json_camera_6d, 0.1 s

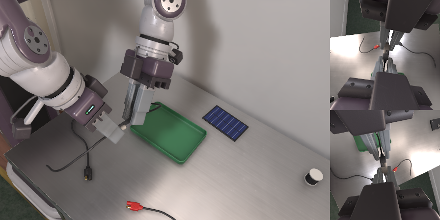R -101 41 518, 41 55 73, 68 35 -65, 16. L -62 12 543, -28 93 24, -67 -37 65, 16. Camera 1427, 7 -65 -76
{"right": {"position": [-0.101, 0.041, 0.518], "rotation": [0.610, -0.760, 0.225, 0.677, 0.351, -0.647], "gripper": 0.016}, "left": {"position": [-0.062, 0.012, 0.543], "rotation": [-0.691, -0.019, -0.722, -0.667, -0.368, 0.648], "gripper": 0.016}}

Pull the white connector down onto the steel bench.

{"right": {"position": [-0.109, 0.048, 0.512], "rotation": [0.627, -0.739, 0.245, 0.671, 0.352, -0.652], "gripper": 0.000}, "left": {"position": [-0.059, 0.010, 0.545], "rotation": [-0.695, -0.009, -0.719, -0.666, -0.369, 0.649], "gripper": 0.000}}
